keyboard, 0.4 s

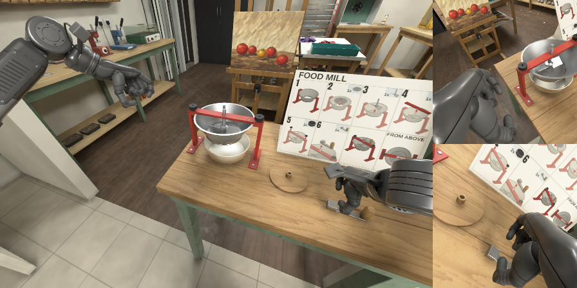R 315 405 243, 0 100 0, 38 0 93, 20, tips 16 22 106, 17 72 108, 7 44 74, -10 40 66, -21 39 59. L -223 226 459, 36 92 -19, -50 2 -86, 25, tips 17 -19 106, 17 -74 107, 6 -43 74, -10 -40 66, -22 -40 59. Base. Camera 1275, -2 65 76, 100 2 0

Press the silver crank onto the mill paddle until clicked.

R> x1 L> a1 f4 k1 q4 x1
